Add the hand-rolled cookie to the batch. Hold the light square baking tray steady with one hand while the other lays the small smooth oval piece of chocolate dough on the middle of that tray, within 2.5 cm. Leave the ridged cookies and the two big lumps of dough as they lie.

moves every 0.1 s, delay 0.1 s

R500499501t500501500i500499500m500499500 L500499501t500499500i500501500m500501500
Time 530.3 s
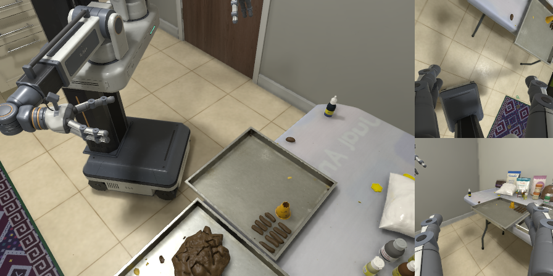C548 R434642396599507511511496401126t500425646i512574647m488574647e379636414 L532625505517591462461471413126t500575645i512426647m488426647e502581540

R503499502t500509500i500491500m500491500 L500500500t500491500i500509500m500509500
R509500503499500501500t500512500i500488500m500488500 L500501499499499501500t500488500i500512500m500512500
R519501506498500503500t500511500i500489500m500489500 L500504498499497502500t500489500i500511500m500511500
R530502508497501505500t500508499i500490499m500490499 L501506496498496503500t500492500i500511500m500511500
R540504510497501507500t500507500i500489500m500489500 L502508493498496504500t500493500i500511500m500511500
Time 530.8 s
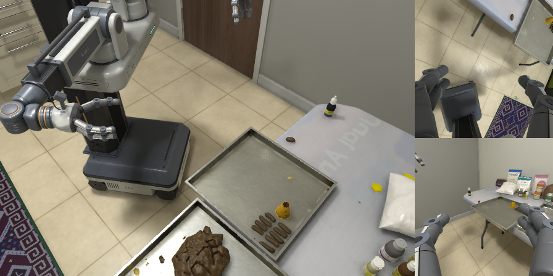C548 R441643398599511510511495401104t500439646i512559647m488559647e385635416 L532627504516591462465469412105t500562646i512440647m488440647e503582540

R548505512496501508500t500506500i500489500m500489500 L502509492497495504500t500494500i500511500m500511500
R551506513496502509500t500506500i500488500m500488500 L502510491497494505500t500494500i500511500m500511500
R552506513495502509500t500507500i500489500m500489500 L501511492497494505500t500494500i500511500m500511500
R553506513495502508500t500508500i500489500m500489500 L502511491497494505500t500493500i500511500m500511500
R554506513495501508500t500508500i500488500m500488500 L501511491496494505500t500492500i500511500m500511500
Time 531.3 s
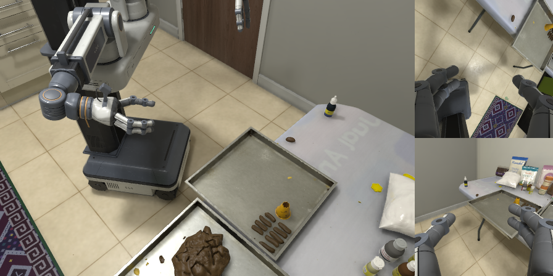C548 R466647403596526507510489401077t500449646i512543647m488543647e407631424 L533632499513590459476462411078t500552646i512457647m488457647e506587537

R554507513496501508500t500509500i500489500m500489500 L501511491496494505500t500491500i500512500m500512500
R554507512496501509500t500509500i500495500m500495500 L501511492497494505500t500491500i500512500m500512500
R554508513496502509500t500509500i500496500m500496500 L502511491497494505500t500491500i500505500m500505500
R554508515495502508500t500510500 L502511491497494505500t500491500i500505500m500505500
R554508516495502508500t500504499i500494499m500494499 L501510491497494505500t500489500
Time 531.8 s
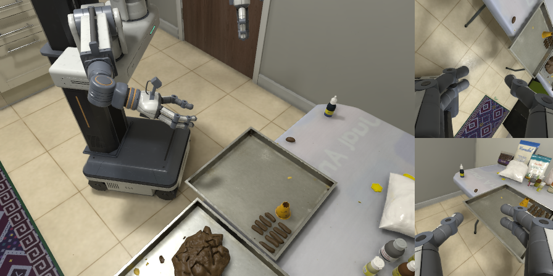C548 R494652409591541502510483402054t500462646i512533647m488533647e430628432 L534639494509589455489456411053t500539646i512469647m488469647e508593535

R553509516495502508500t500515497i500486497m500486497 L501510491497494505500t500496499i500504499m500504499
R553510516496502509500t500504499i500498499m500498499 L501511491497494505500t500485496i500513497m500513497
R553510516496501508500t500501501i500504501m500504501 L501511491497493505500t500496499i500502499m500502499
R552511516496501508500 L501511491497493505500t500486497i500508498m500508498
R551512515495501508500 L501510491497494505500t500502501i500494501m500494501
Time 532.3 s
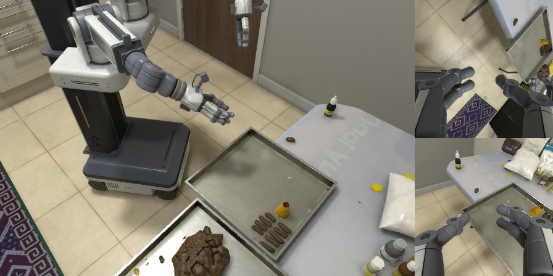C548 R521658417584554497511477403045t500468646i512530647m488530647e454627439 L535645489507587451504451413032t500526644i512477645m488477645e510599532

R551513515495502509500t500499500i500502500m500502500 L502510492497494504500
R551514515496502509500 L502511492497494504500t500506502
R549516515496501508500 L501511491496494505500i500497501m500497501
R547518513495501508500 L501510491496494505500
R545519511495501508500 L501509492497495504500
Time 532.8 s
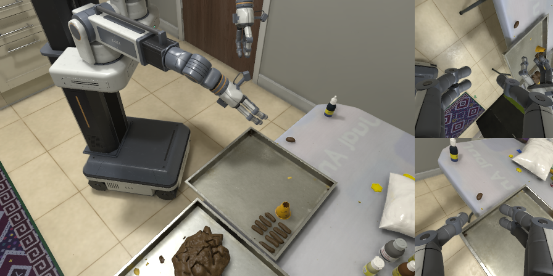C548 R546667424575565490513471405048t500467646i512532647m488532647e481628446 L536651484505585447517447417040t500529645i512472647m488472647e512605530

R542520509496501507500 L500508493498495504500
R535520507497501506500 L500507494498496504500
R527520504497501506500 L500506495498496503500
R519516502498501504500 L500504497
R511512500498501503500 L500502498499498501500
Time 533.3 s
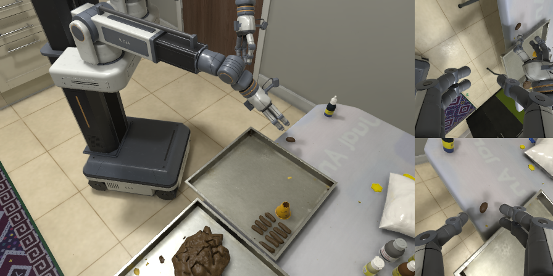C548 R563677426567572485514467407048t500467646i512532647m488532647e500633449 L537655480504583444526445420040t500529645i512472647m488472647e513609528

R505506500
hold
hold
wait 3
R498497501 L498497501
hold
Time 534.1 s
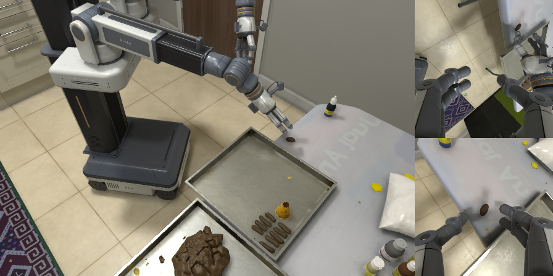C548 R564679426566573484514466407048t500467646i512532647m488532647e502634449 L537655480504583444527445421040t500529645i512472647m488472647e513609528

hold
hold
R503499499t500504500i500497500m500497500
R508501497t500512500i500488500m500488500
R513507495500501500500t500512500i500488500m500488500
R515513494500502500500t500502500i500499500m500499500
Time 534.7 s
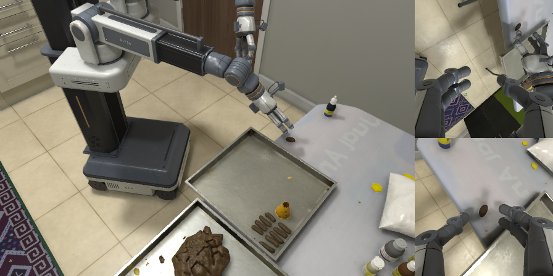C548 R566680425566573484514467407036t500474646i512526647m488526647e505635448 L537655480504583444527445421040t500529645i512472647m488472647e513609528

R513517495500502500500t500505499i500496499m500496499
R511518497t500504500i500496500m500496500
R508516498500501500500t500504499i500497499m500497499
R506514499500501500500t500505498i500496499m500496499
R503510500500501500500t500501500i500499500m500499500
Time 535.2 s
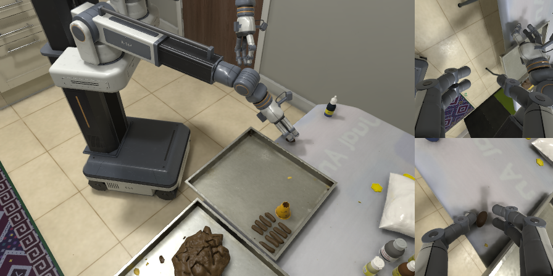C548 R572689423566573482512467406023t500480645i512520646m488520646e511642447 L537655480504583444527445421040t500529645i512472647m488472647e513609528

R502505500t500503500i500498500m500498500
R500501500t500504499i500497499m500497499
Rt500499500i500500501m500500501
Rt500497501i500500501m500500501
hold
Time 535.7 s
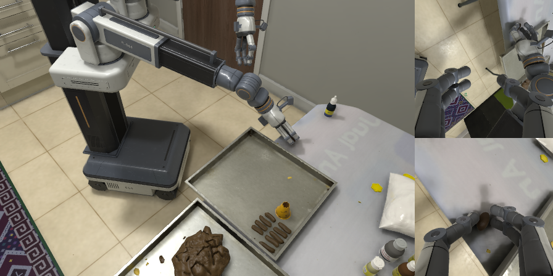C548 R573691422565573482511467406019t500483645i512518647m488518647e512644447 L537655480504583444527445421040t500529645i512472647m488472647e513609528

hold
R500497502t500503501i500495500m500495500
R500496502
Rt500504501i500495500m500495500
R499497500t500505500i500495500m500495500
Rt500505500i500495500m500495500
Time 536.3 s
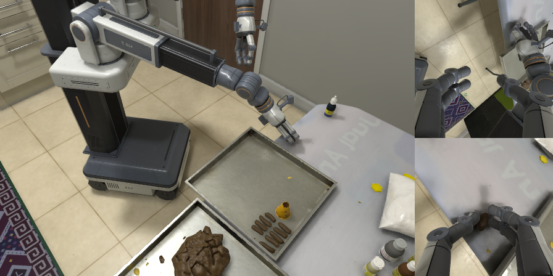C548 R573691423565573482511467406010t500486646i512513647m488513647e512643447 L537655480504583444527445421040t500529645i512472647m488472647e513609528

Rt500506500i500495500m500494500
R499498501t500505500i500494500m500494500
Rt500506500i500494500m500494500
Rt500506500i500494500m500493499
Rt500506500i500494500m500492499
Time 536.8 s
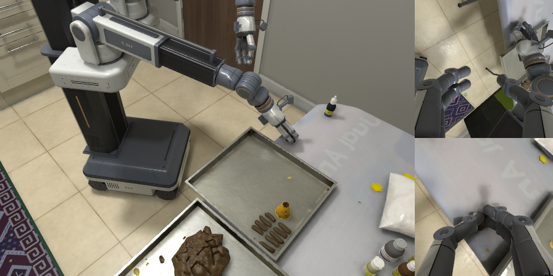C548 R573690423565573482511467406000t500493646i512505647m488508648e512643447 L537655480504583444527445421040t500529645i512472647m488472647e513609528

Rt500503498i500498499m500495498
Rt500504498i500497499m500495498
Rt500505498m500494498
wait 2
R499496501
R499493501
R500488500
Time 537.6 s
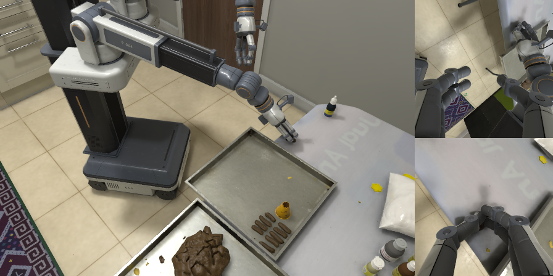C548 R573690423565573482511467406000t500494647i512504647m488506649e512642447 L537655480504583444527445421040t500529645i512472647m488472647e513609528

R500483500
R499479501
R499478501
R499480501
R499486501
